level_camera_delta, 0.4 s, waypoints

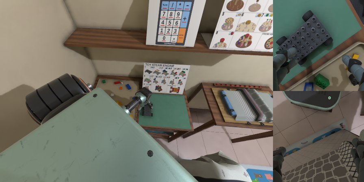R 275 998 -263, 0 100 0, 48 0 87, 126, tips 0 -75 146, 12 74 147, -12 74 147. L 61 814 374, 0 100 1, -73 1 -68, 89, tips 0 57 146, 12 -50 147, -12 -49 146. Base. Head 44 56. Camera 1695, 0 83 56, 100 0 0

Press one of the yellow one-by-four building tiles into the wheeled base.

R500500500t500500500i500500500 L469500490500400499467t500486497i500522484m500521484 B500500500 E499500
